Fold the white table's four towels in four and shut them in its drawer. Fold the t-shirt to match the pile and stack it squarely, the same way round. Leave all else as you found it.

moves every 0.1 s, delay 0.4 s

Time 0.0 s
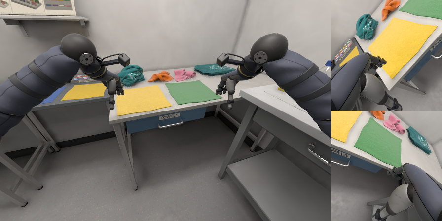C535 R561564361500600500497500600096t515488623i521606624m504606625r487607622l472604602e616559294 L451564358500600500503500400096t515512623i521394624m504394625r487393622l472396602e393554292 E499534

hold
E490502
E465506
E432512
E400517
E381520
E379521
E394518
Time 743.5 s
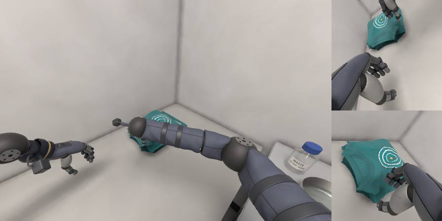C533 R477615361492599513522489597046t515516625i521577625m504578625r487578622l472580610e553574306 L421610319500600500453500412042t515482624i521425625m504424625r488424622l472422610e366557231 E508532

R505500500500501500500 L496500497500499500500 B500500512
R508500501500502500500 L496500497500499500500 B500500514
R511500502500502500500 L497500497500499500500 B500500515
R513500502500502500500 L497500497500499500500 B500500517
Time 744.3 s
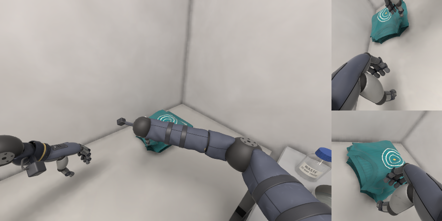C533 R482615362492599513525489596046t515516625i521577625m504578625r487578622l472580610e557575306 L419610317500600500455500410042t515482624i521425625m504424625r488424622l472422610e367557229 E508532

R521500501500504500500e514497500 L499500499 B500500523
R522500501500504500500 B500500523
R522500500499504500500 B500500523
R522500500499505500500 B500500522
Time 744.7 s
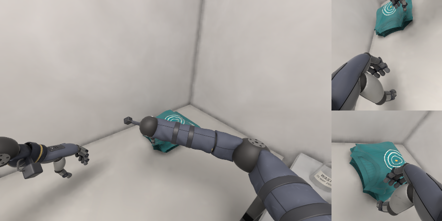C533 R490615363493599514530489595046t515516625i521577625m504578625r487578622l472580610e563575306 L418610316500600500457500410042t515482624i521425625m504424625r488424622l472422610e367556227 E508532

R522500500500505500500 B500500521
R522500500500504500500 L501500501 B500500520
R521500499500504500500 L502500501 B500500520
R519500499500504500500 L502500501 B500500518
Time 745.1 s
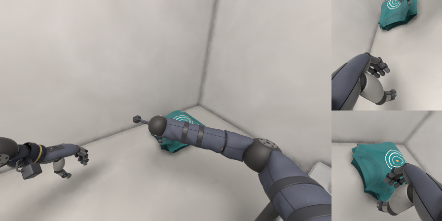C533 R499615363494599513536490593046t515516625i521577625m504578625r487578622l472580610e570575305 L417610316500600500457500410042t515482624i521425625m504424625r488424622l472422610e367556226 E508532

R518500498500503499500e514497497 L502500501500501500500 B500500516
R518500498500503499500 L503500502 B500500513
R516500498500503500500 L504500503500501500500 B500500511
R514500499500503500500 L504499503 B500500509
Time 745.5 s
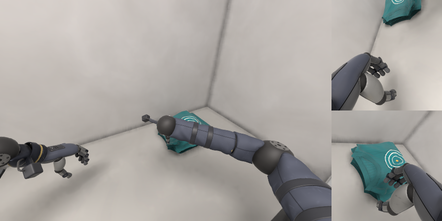C533 R508615363494599514542489590046t515516625i521577625m504578625r487578622l472580610e576576304 L418610316500600500457500410042t515482624i521425625m504424625r488424622l472422610e367556227 E508532

R511500499499502500500 L504499503500501500500 B500500507
R509500499499502500500 L504500503
R507500499 L504500503500501500500 B500500501
R507500499500501500500 L504500503 B500500501
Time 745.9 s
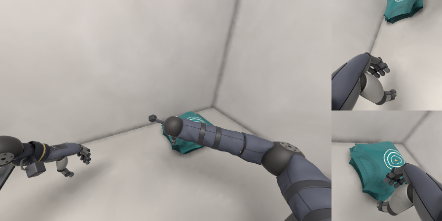C533 R516615363496599515546489588046t515516625i521577625m504578625r487578622l472580610e582576303 L419610317500600500456500410042t515482624i521425625m504424625r488424622l472422610e367556228 E508532

R506500499500501500500 L503500501500501500500 B500500502
R504500499500501500500 L500500500 B500500504
R503500499 L498500499 B500500506
R503500499500501500500 L497500498500499500500 B500500507
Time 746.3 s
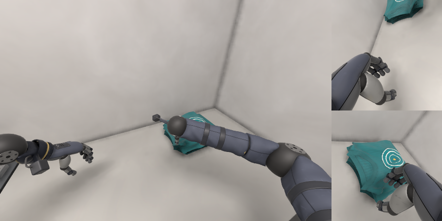C533 R519615362496599514548490587046t515516625i521577625m504578625r487578622l472580610e584576302 L421610319501600500454500411042t515482624i521425625m504424625r488424622l472422610e366557230 E508532

R505500499 L498500497 B500500508
R507500499500501500500 L498500498 B500500510
R508499499500502500500 L498500498500499500500 B500500511
R509499499500502500500 L498500498 B500500512
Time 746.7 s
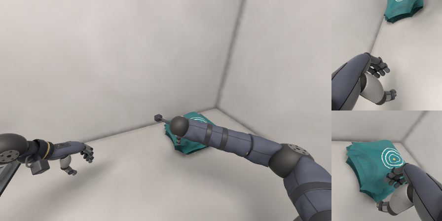C533 R521615362496599514549490587046t515516625i521577625m504578625r487578622l472580610e586576302 L421610319501600500454500411042t515482624i521425625m504424625r488424622l472422610e366557231 E508532

R510500498500502500500 L498500498 B500500513
R511500498500502500500e509496497 L498500498 B500500514
R512500498500502500500 B500500515
R513500497500503500500 L499499499500499500500 B500500516
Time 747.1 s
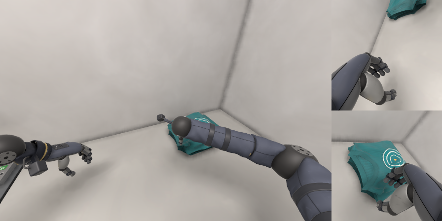C533 R524615362496599514551490585046t515516625i521577625m504578625r487578622l472580610e588576301 L420610318500600500455500411042t515482624i521425625m504424625r488424622l472422610e366557229 E508532

R514500496500503500500 L498500499 B500500517
R515500497500503500500 L499500499 B500500517
R515500497500503500500 L499500499 B500500517
R516500496500503500500 B500500517
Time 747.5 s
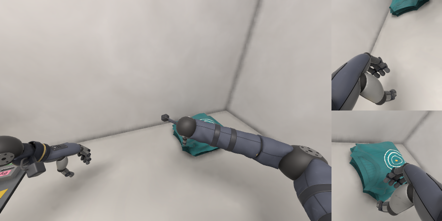C533 R529615361497599514554490584046t515516625i521577625m504578625r487578622l472580610e591576299 L419611317501600500455500411042t515482624i521425625m504424625r488424622l472422610e367556229 E508532

R516499495500503500500 Le500504500 B500500518
R517500495500503500500 B500500518
R516500495500503500500 B500500517
R516500495500504500500 B500500516
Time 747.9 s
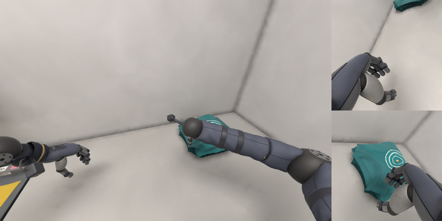C533 R536615359497599515558490581046t515516625i521577625m504578625r487578622l472580610e596576297 L418611317501600500456500410042t515482624i521425625m504424625r488424622l472422610e367556228 E508532

R517500495500504500500 B500500516
R516500495500503500500e510497494 B500500516
R515500495500503500500 L501500500 B500500516
R514500495500503500500 B500500515
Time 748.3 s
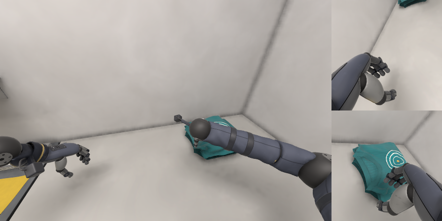C533 R543615357498599515562489578046t515516625i521577625m504578625r487578622l472580610e601577294 L418610317501600500456500410042t515482624i521425625m504424625r488424622l472422610e367557228 E508532

R514500495500503500500 L501499501 B500500513
R513500495500502499500 L502499501 B500500512
R513500495499502499500 L503500501500501500500 B500500511
R512500495499503500500 L502500501 B500500511
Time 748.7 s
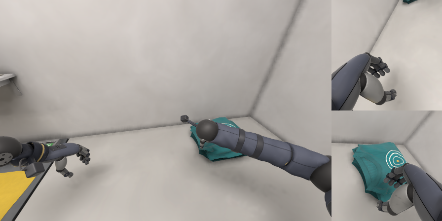C533 R550615355499599515566489575046t515516625i521577625m504578625r487578622l472580610e606576292 L418610317501600500456500410042t515482624i521425625m504424625r488424622l472422610e367557228 E508532

R510500495 L502500502 B500500509
R509500496500502500500 L502500502 B500500507
R509500497500502500500 L502500502500501501500 B500500506
R508500497 L502500501 B500500505
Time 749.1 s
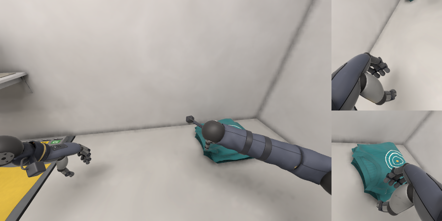C533 R556615353500599515568489572046t515516625i521577625m504578625r487578622l472580610e609576289 L419610317501600500455500411042t515482624i521425625m504424625r488424622l472422610e366557228 E508532

R505500497500501500500 L503500501 B500500503
R504499498 L503500502
R504499499500501500500 L503500502500501500500
R503500499 L502500502
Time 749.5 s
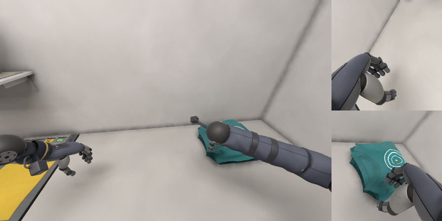C533 R560615351500599515570490570046t515516625i521577625m504578625r487578622l472580610e613576286 L420610318500600500454500411042t515482624i521425625m504424625r488424622l472422610e366557229 E508532

R502500499 L502499501
R501500499
L500500500
hold
